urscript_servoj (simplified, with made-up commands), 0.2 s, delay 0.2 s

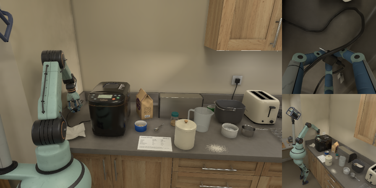R joints -16 31 94 -7 52 -64, 510 126 94, 0 -7 -100, 11 99 -7, 22, tips 0 -17 145, 18 9 146, -18 9 146. Torso joints 313. Base. Camera -655 -469 699, 93 7 -37, 7 -100 -1
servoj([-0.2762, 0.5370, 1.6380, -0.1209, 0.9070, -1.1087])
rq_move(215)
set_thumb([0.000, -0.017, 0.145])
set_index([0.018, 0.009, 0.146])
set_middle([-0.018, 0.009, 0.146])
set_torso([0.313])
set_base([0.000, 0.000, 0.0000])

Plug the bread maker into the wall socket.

servoj([-0.2480, 0.4782, 1.5633, -0.0949, 1.0648, -0.8548])
rq_move(241)
set_thumb([0.000, 0.003, 0.134])
set_index([-0.011, -0.006, 0.127])
set_middle([0.012, -0.007, 0.126])
